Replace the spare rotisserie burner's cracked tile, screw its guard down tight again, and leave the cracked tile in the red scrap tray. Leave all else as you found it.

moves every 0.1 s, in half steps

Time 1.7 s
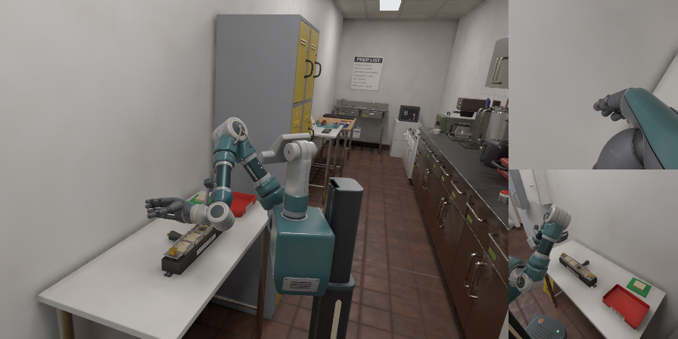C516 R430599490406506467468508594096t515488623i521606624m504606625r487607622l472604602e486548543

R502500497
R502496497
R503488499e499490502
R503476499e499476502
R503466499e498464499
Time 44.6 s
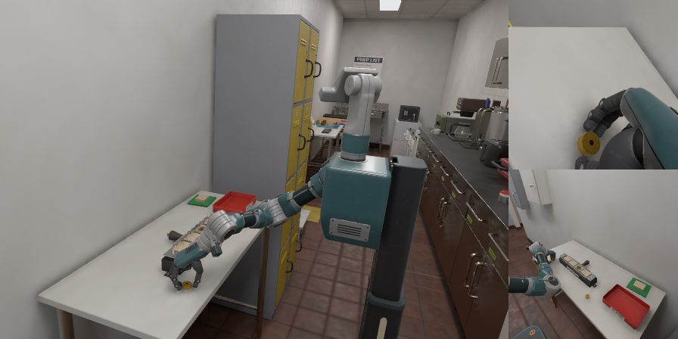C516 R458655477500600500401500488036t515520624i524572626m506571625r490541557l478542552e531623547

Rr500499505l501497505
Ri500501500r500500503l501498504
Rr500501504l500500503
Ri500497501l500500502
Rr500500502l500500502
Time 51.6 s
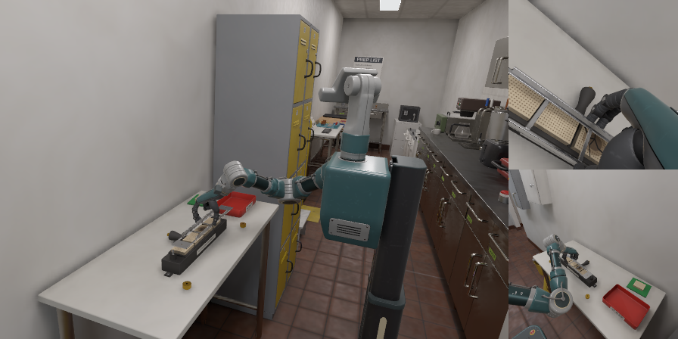C516 R468629536500600501406500535050t515515624i524580625m506580625r490542556l478541551e548612578

R588512466e542514514
R582526467e545520511
R560548475e544524505
R534568484e542526502
R514578492
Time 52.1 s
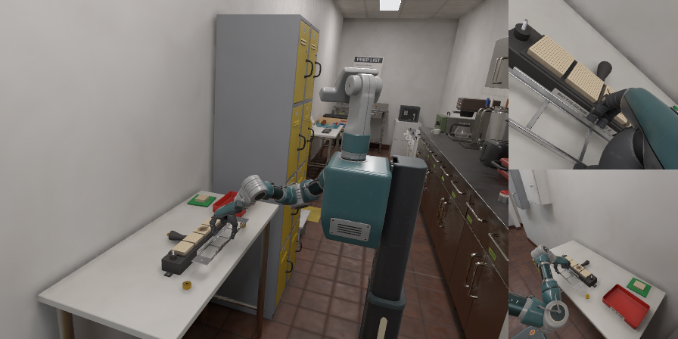C516 R484640530500600501406500535050t515515624i524580625m506580625r490542556l478541551e559618580

R505576497
R503560496
R503542496
R503528496
R500520498
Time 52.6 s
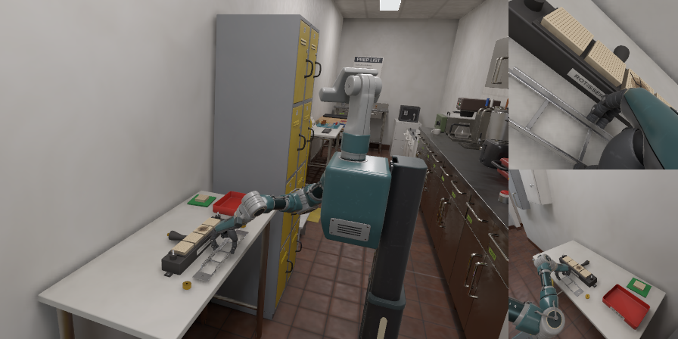C516 R484654530501600501406500535050t515515624i524580625m506580625r490542556l478541551e565622579

hold
R500502498t501523496i499489499m500489498r500501500
Rt500508500i500496500m500496500
Rt500499500i500501500m500501500r500499500
Rt500499500i500501500m500501500r500499500
Rt500499500i500502500m500502500
Rt500498500i500502500m500502500
Rt500494500i500505500m500505500r500500501l500499501
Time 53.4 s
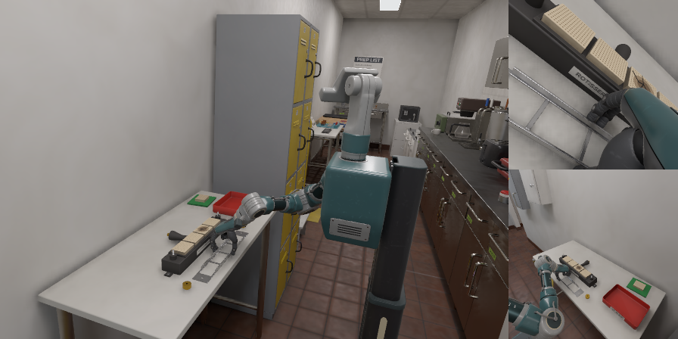C516 R484655530500600501406500535057t515512625i524583626m506583625r490542556l478541551e565623579

Rt500492500i500507500m500507500r500498503l501498503
Rt500494500i500504500m500505500r500499506l501498505
Rm500502500r500499504
Rr500500503
Rr500500502l500500502
R501496496
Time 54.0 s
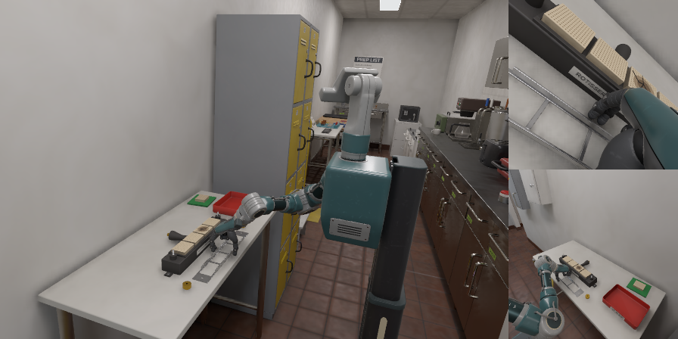C516 R484655530500600501406500535069t515505625i524588626m506589625r490540563l479539557e565623579

R500478498r500500502l500500502
R500458498t500501500r500500502l500500502
R500442498r500500502
R501434496498500502500r500500502e478478510
R500442498e480478508
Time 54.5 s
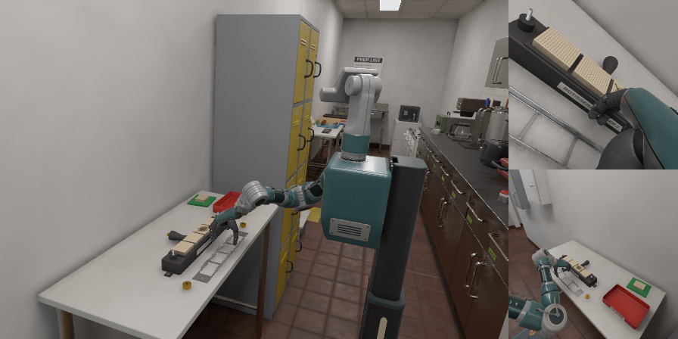C516 R484642530499600500406500535068t515505625i524588626m506589625r490540565l478539559e562620580

R500460498e485484505
R501480496
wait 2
R502500498
hold
Rt500498500i498503500m499494499
Rt500493500i496509500m499478490
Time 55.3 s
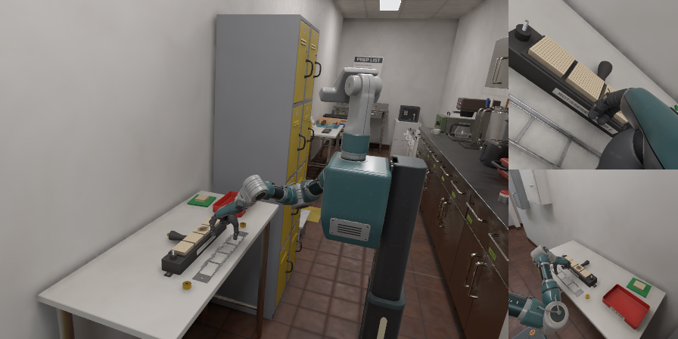C516 R484638530500600500406500535068t515505625i524589626m506588625r490540566l478539559e560618581

Rt500487499i493514499m499459469
Rt500485498i493513498m500465458
Ri495508498m501479462
Rm501494479
Rm501499492
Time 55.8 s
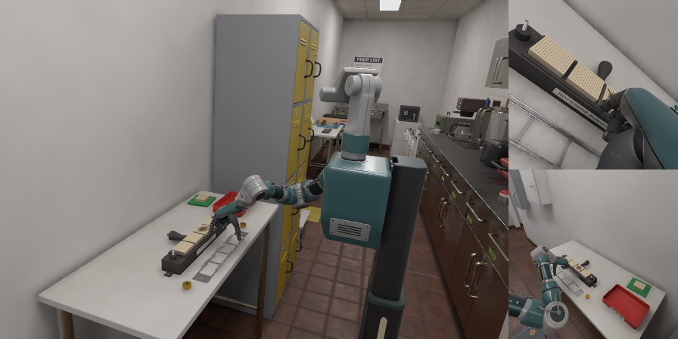C516 R484638530500600500406500535071t515489623i515605624m506544577r490540566l478539559e560618581

Rm500500497
hold
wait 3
R498496498t500502501i500498501
R487482504t500512502i500488502
R471468511502500498500t500517502i500483502
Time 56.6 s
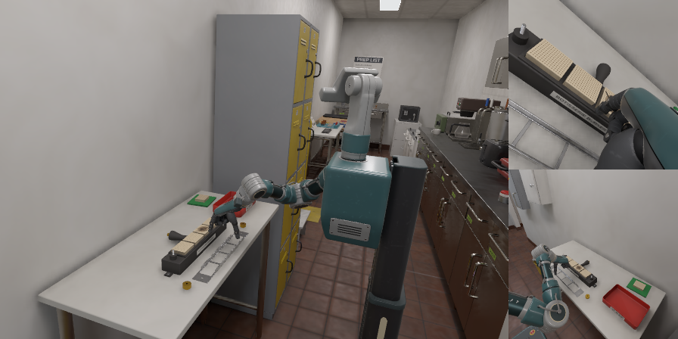C516 R482636531500600500406500535061t515495624i515597626m506544574r490540566l478539559e558617581

R455464520511500496500
R446468526522500492500t500504500i500498500
R449478531531500490500t500506500i500494500m500500499r500500499
R455490530533500490500t500500499i500499500m500499500r499500500
R462496529533500490500t500503500i500497500
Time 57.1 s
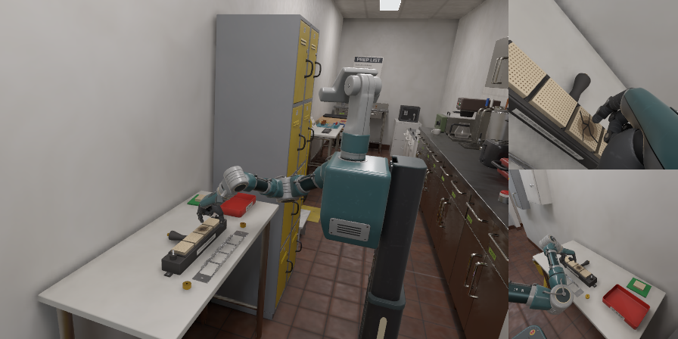C516 R469631540508597522406500535044t515506625i515587626m506543574r490540566l478539559e545610578

R464498528534500490500t500507500i500494500m500500499
R466498526533500490500t501519499i501482499m500500497r500500497l501500498
R469498524530500492500t500502500i500499500m500501500r501500500l501500500
R476498520524500492500t500494500i500507500
R484500511515500495500m500500502r500500502l500500502
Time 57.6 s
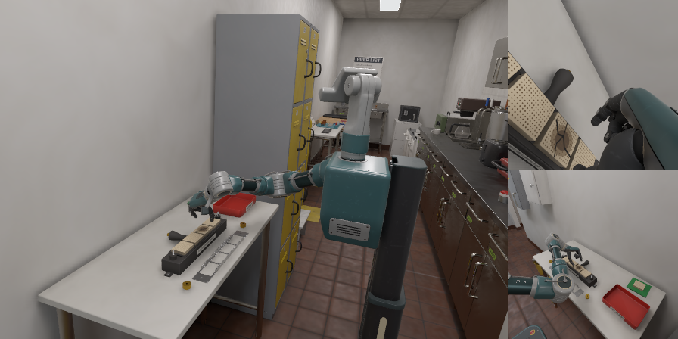C516 R461630547516588545406499534038t515511625i515584626m506544574r491540565l479539559e536605574

R493500505509500498500l500500501
Re497492504
hold
hold
R501522496
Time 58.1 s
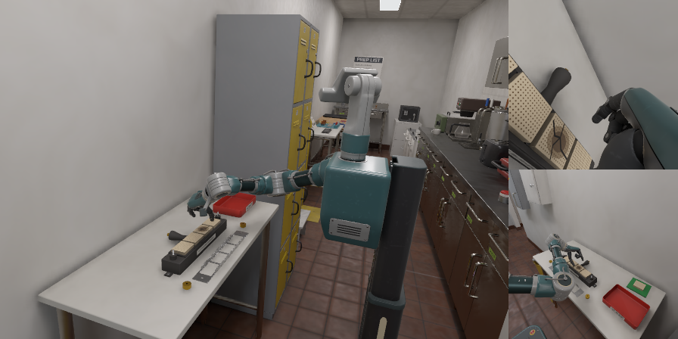C516 R461631548516587547406499534042t515508625i515586626m506543574r490540566l479539560e534603574

R499542494500500502500t500502500i500499500
R501548494t500505500i500497500
R501542496
R502534498i500497500
R503526496500498500500t500503500i500496500
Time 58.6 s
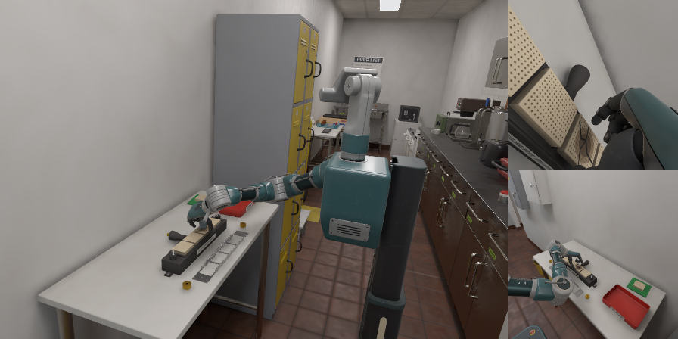C516 R461642548516587547406498535036t515513625i515583626m506543574r490540566l479539560e537608573

R502514498
R500504498t500503500i499496500
R500500498t500503500i499495500
Rt500499500i500495500
Rt501502499i501496499
Rt501510499i501491499m500500498r500501498l500500498
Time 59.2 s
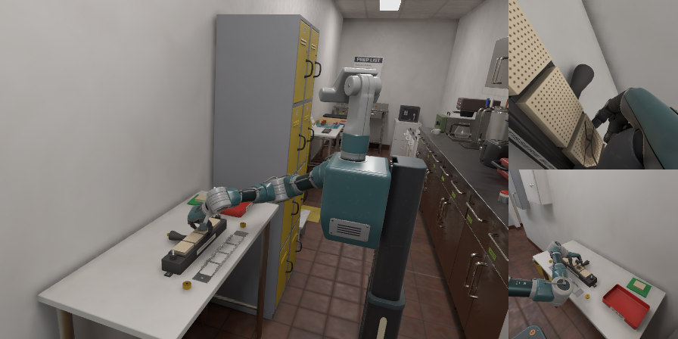C516 R461643548516587547406498534033t515513625i515578626m506543574r490540566l479539560e537609573

R501496496t501518497i501485497m500500497r500500497
R501486496t501518497i502483497m500500497l501500497
R500472498t501518497i502481497m500500497r500500497
R502450498m500500497r500500497l501501497
R503434505m500500497r500500497e491470513
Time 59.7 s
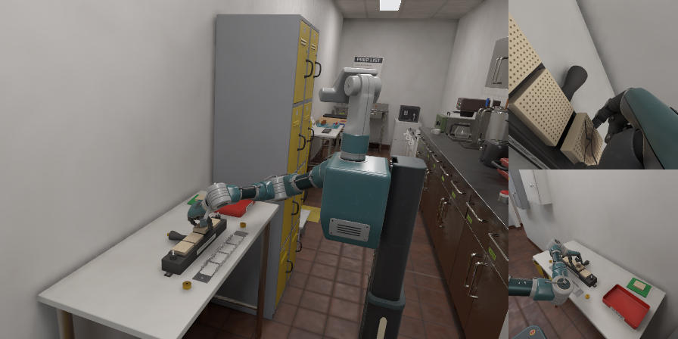C516 R461638548516587547406498534030t515516624i515577626m506544570r490540562l479539556e536607573

R512438533t501518497m500500497r500500497l500500498e508466530
R524454566m500500497r500500497l500500498
R531476590
R533490600m500500497r500501498l500501498
R535500603
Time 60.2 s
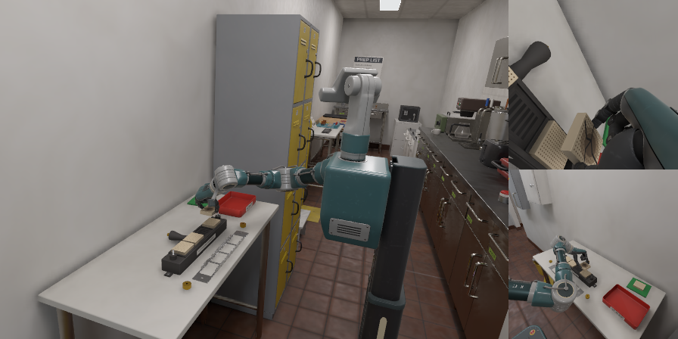C516 R466628566515587547406498534030t515516624i515577626m506544566r490540558l479540553e546601585

R535502601500502500500
R535500601m500501498r500501499l500501499e575474545
R535500603
R535502603
R535504603r499501499
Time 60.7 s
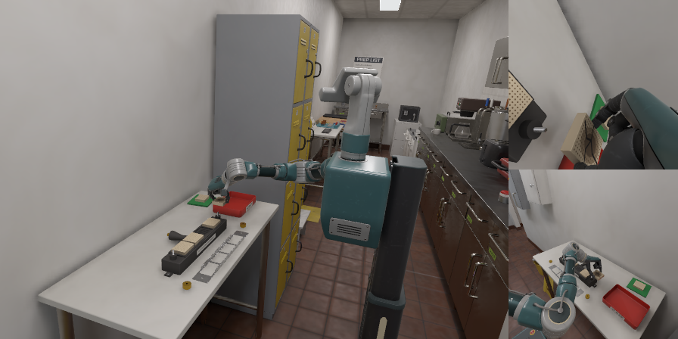C516 R475629593516587547406498534030t515516624i515577626m506545563r490542557l478541551e566595596

R535504603500498500500
R535510601
R535514601
R536520599500498500500
R534528594
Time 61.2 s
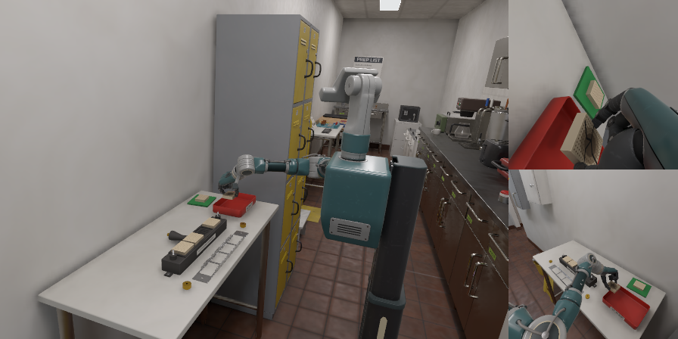C516 R484632621515587547406498533030t515516624i515577626m506545563r490542556l478542551e582590600

R532532588500498500500e533482507
R523526568e520488504
R516516544502498500500
R508508520
R505502505
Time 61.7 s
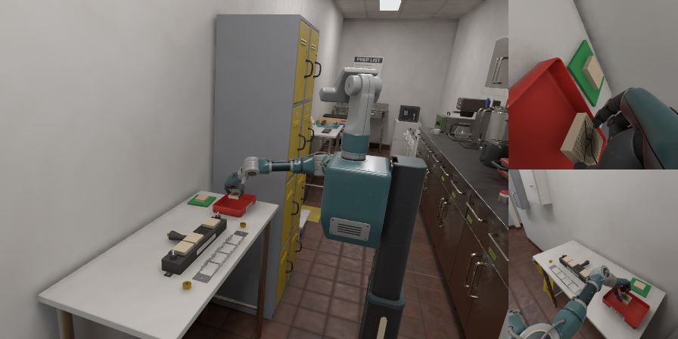C516 R489639637514587548405498532030t515516624i515577626m506545563r490542556l478542551e587587601

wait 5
R501496496
hold
hold
R501498496
hold
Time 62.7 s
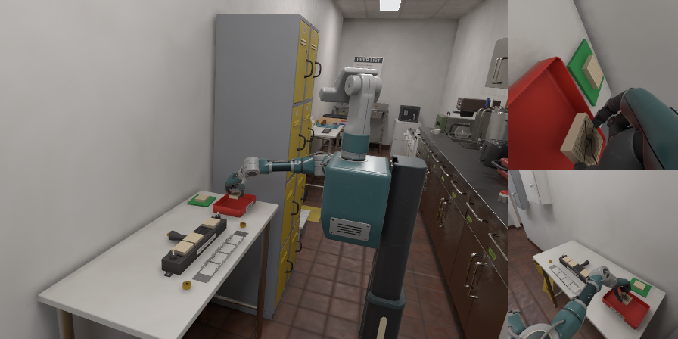C516 R489639637514587548405498532030t515516624i515577626m506545563r490542556l478542551e588587601

R497512495500502500500
R491534496500506500500
R490554498500508498500
R493560496
R499550496
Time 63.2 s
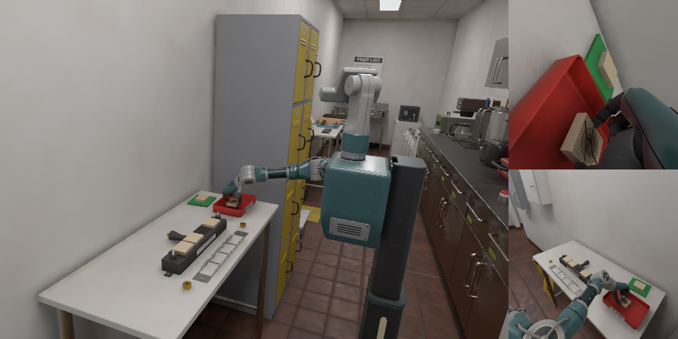C516 R487650636517587547407499536030t515516624i515577626m506545563r490542556l478542551e583592600

R503532496
R502516498
hold
Rt501509499i501491499
Rt500501500i501500500
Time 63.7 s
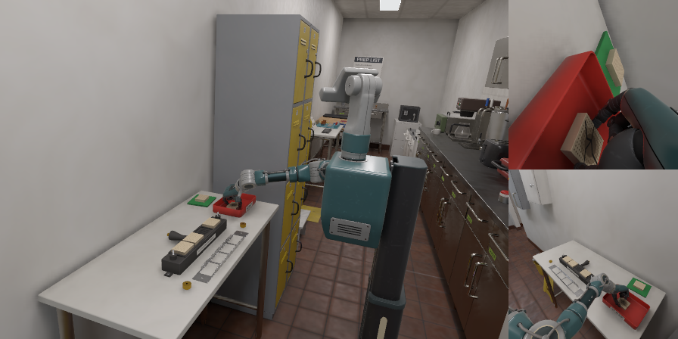C516 R487653637517587547407499536031t515515624i515577626m506545563r490542556l478542551e583594599

Rt500499500i500501500
Rt500499500i500502500
Rt500498500i500502500
Rt500498500i500503500
Rt500493500i500507500m500499504r500500503l500499501
Rt500494500m500498507r500499504l501498505
Rt500496500i500504500m500499509r501497505l500499504
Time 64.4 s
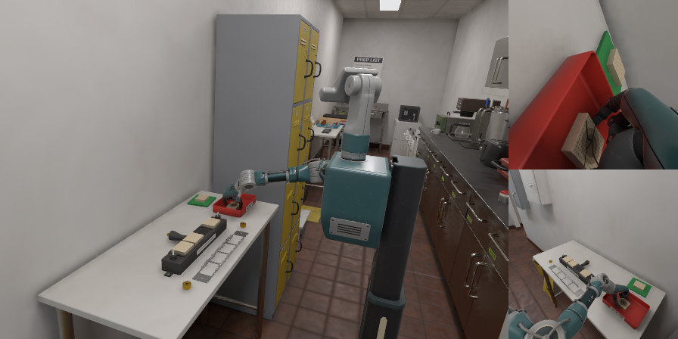C516 R487654637517587547407499536041t515508624i515585626m506543566r490542559l478540553e583594599

Rr500499505l500499503
Rm500501504r500500504l500500502
Rm500501503r500501503
Rr500500502l501500502
Rm500500501r500500502
